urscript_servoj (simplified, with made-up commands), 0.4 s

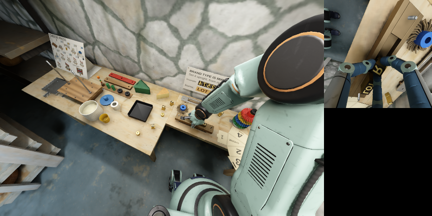R joints -11 23 133 -40 7 66, 382 65 67, 22 -1 -98, 94 -27 21, 14, tips 0 -13 146, 16 4 146, -14 6 144. Torso joints 281. Base. Camera 39 222 717, 53 9 -84, 16 -99 0
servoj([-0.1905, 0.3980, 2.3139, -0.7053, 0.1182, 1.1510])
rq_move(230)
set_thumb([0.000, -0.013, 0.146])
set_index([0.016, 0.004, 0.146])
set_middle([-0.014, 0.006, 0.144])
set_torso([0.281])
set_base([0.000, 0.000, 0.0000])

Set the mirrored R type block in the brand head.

servoj([-0.1465, 0.3958, 2.2327, 0.0164, 0.2800, 0.4529])
rq_move(255)
set_thumb([0.000, -0.006, 0.142])
set_index([-0.011, 0.003, 0.133])
set_middle([0.009, 0.002, 0.133])
set_base([0.000, 0.000, -0.0001])
